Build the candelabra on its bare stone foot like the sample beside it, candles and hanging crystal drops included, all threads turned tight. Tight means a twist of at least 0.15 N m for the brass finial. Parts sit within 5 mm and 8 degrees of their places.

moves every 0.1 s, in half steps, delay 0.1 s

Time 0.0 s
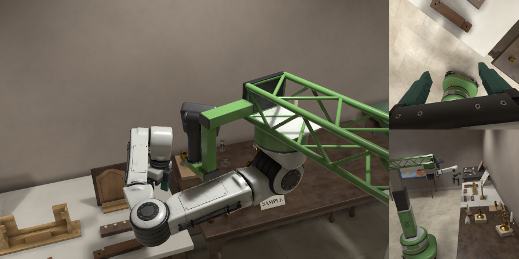C529 R461712514486599496544510589094e468667435

hold
R500494500
R500482500e500482500
R502466499e500466500
R502454499e500456500
R500450500e499452503
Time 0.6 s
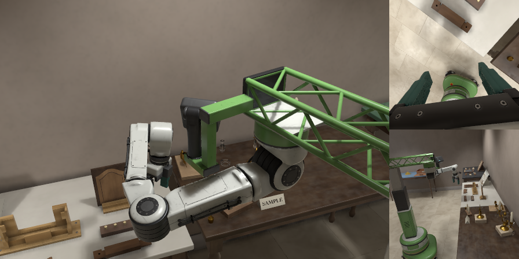C529 R461707514486599496544510589094e468663435

R500450500e498454501
R500462500e500466500
R500466500e500466500
R500466500e500466500
R500466500e500468500
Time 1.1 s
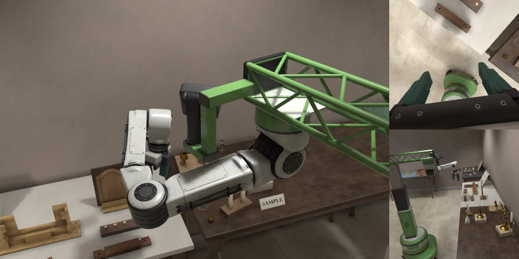C529 R461695514486599496544510589094e467652436

R500466500e500468500
R500470500e500468500
R502482499e502476499
hold
hold
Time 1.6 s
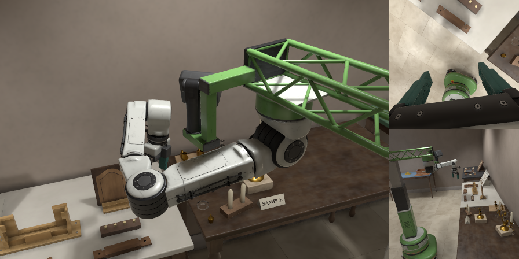C529 R461688514486599496544510589094e468644435

hold
R500496500
hold
hold
R501498504
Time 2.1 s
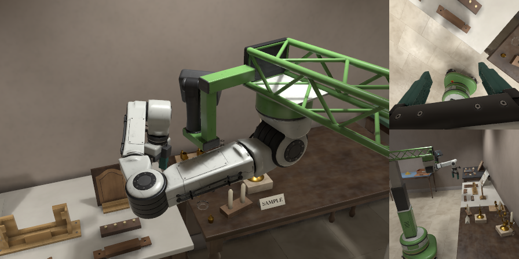C529 R461688514486599496544510589094e468644435

R501496508503500501500
R500494513
R501492516505500503500
R501490523505500503500
R501488529508500504500e495506516
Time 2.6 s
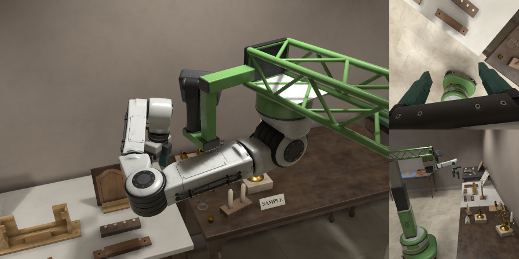C529 R461687517485599498544508590094e467644437

R503486535509498503500e495512523
R505486539510498505500e494512525
R506482542510500505500e492510526
R508480548512500504500e492508532
R509476552514498504500e492512532
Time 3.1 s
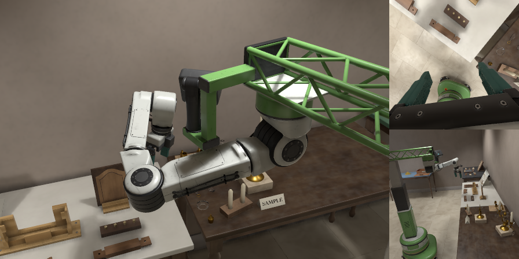C529 R462683529481598508543501590094e465646445

R510474556516498503500e493510541
R514472561518498504500e493512541
R517470564518498504500e493514542
R520466565520498502500e495514548
R520464567522496501500e496512552
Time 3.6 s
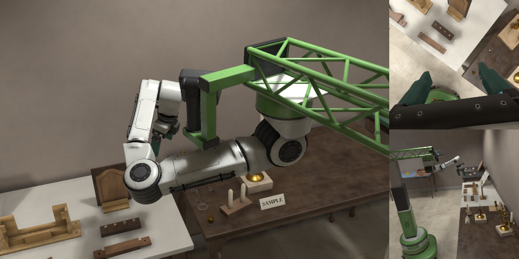C529 R466676544478595521541489590094e463649454

R524462570523496501500e498518549
R530458570525496498500e500518555
R532456571525496498500e501516559
R537454572526496495500e504518562
R539450571528494495500e508522563
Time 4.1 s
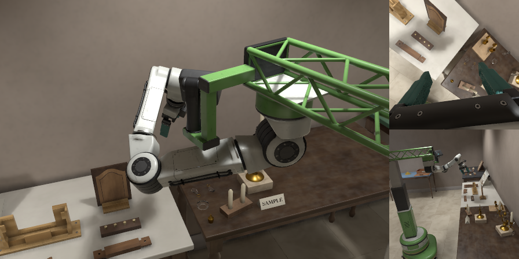C529 R473665563478589541538469587094e463653469

R543448570529494492500e512522566
R546446569528494489500e512518568
R548446568529494486500e517522568
R550444566530494483500e524524570
R552444561530492482500e525524568
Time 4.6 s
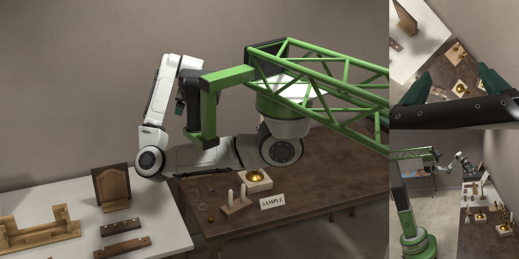C529 R485651582484577562528444578094e466658487

R553444558528492478500e530524570
R555446555528492476500e534528571
R555446551527492474500e540528569
R554448547526490470500e544528568
R553450543525490466500e550528566
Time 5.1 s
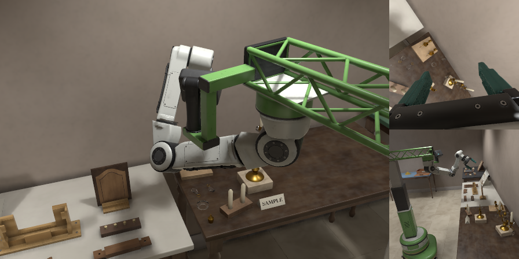C529 R500636596494562579507422562094e474665506

R552454542524490465500e553530562
R549458538523490461500e558530561
R548462537519490458500e562532557
R545468533517490456500e567532555
R542474530514490455500e572532550
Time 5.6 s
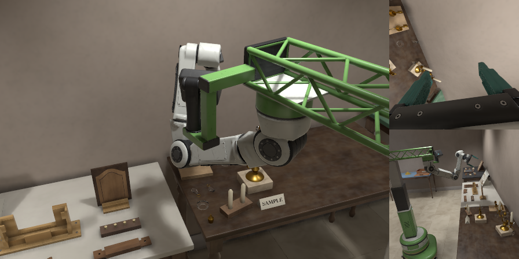C529 R513624607506545589471415545094e489672523

R536480526512490454500e574532545
R530482521509490451500e575530540
R522486514508492449500e575528534
R508486506506492449500e570524527
R494488496505494452500e562520521
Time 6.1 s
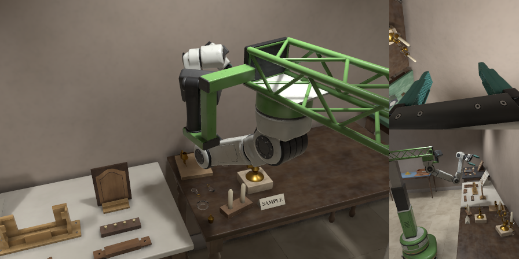C529 R521620613515532593432435534094e509680535

R483490487504496454500e554516518
R473492482502496457500e547512516
R466494475503496459500e542510513
R463500470503496459500e539510510
R456506469504494456500e536510507
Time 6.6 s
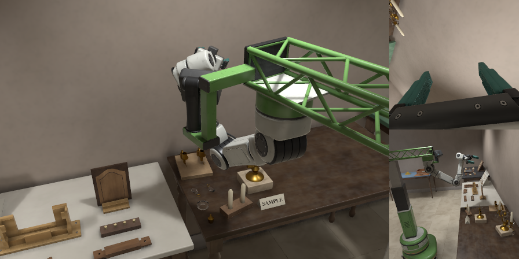C529 R514618608523521595410467529094e523684540

R444510466502488451500e534508506
R430516462498482444500e529506505
R415522455495472434500e525502504
R400530447493462422500e523504505
R390538438493454411500e516502505
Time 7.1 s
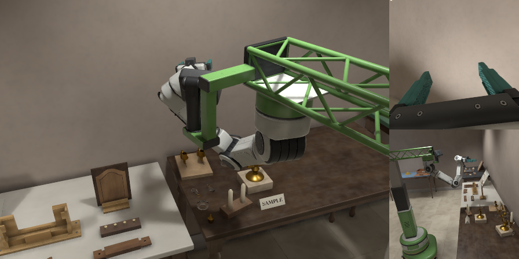C529 R493623596511511599404527507094e532686541

R384542431496450406500e512500504
R380546425502444404500e513494508
R379550423507438409500e520486516
R382550432512436424500e535474528
R390546455512436454500e556450542
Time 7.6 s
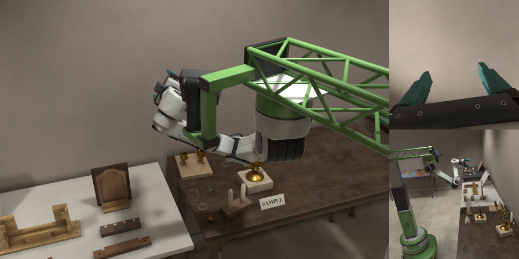C529 R464635578473514595456586475094e536685543

R411542488498444488500e581432553
R443540517480458515500e593422551
R474534534470474529500e594424540
R498526545463484534500e592428528
R515520550462490536500e593430519
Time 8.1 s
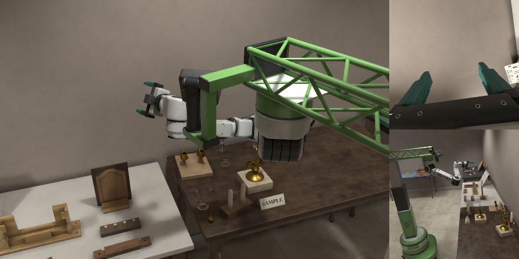C529 R447646579440520577468583454094e555668555

R531510553464496537500e590432512
R543500553467500539500e587436502
R555484551473504539500e587442494
R566466545484504539500e584446486
R572446537499502540500e588452479
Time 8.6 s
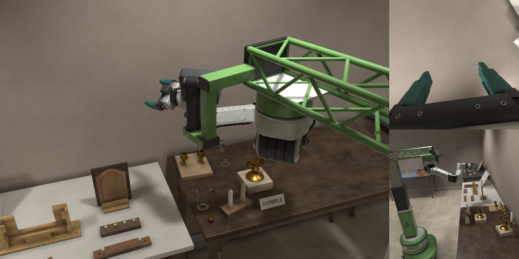C529 R458647593432519571445551434094e579651557

R572432520511500539500e580464473
R566428501519498532500e571470472
R556432485525496525500e558482472
R549440475528494520500e550486473
R541448465528492514500e548484473
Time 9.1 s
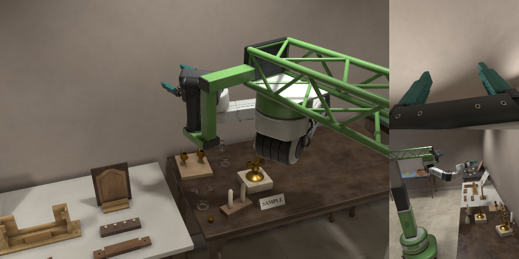C529 R476630595430488570432542439094e599642550

R533460459528488507500e540488474
R525472454528486503500e538488475
R515486451530482494500e538480475
R504502448532480483500e530478477
R493522448535480471500e522468484
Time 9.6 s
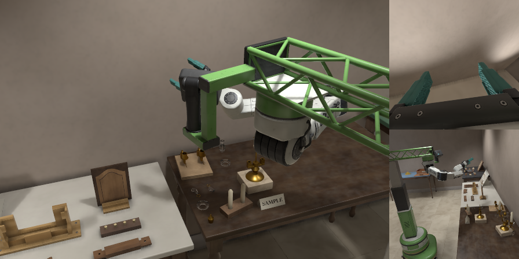C529 R483622583422470554439556443094e610637543

R481546451537478458500e515462489
R476566462539480447500e509462495
R479576475539484440500e504458499
R485584488536486439500e492456503
R494582500535488442500
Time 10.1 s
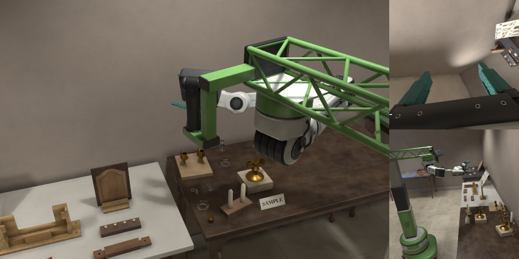C529 R478638573406495533482591462094e614628541

R503576508533490442500
R511574515531490443500
R518570521530492446500
R527564529529494448500e487464506
R532556532527494449500e481456506
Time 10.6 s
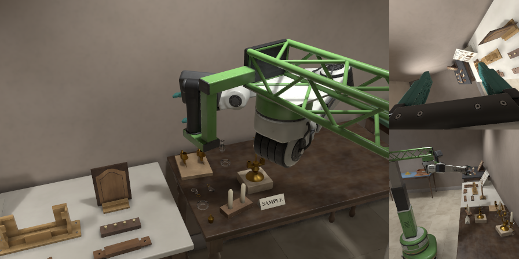C529 R481658577411534529534594492094e611618542

R538550538526496451500e485464505
R541544539525498454500e484466503
R544532542525498456500e484468503
R546526542523498456500e486472503
R546518543520500459500e485468501
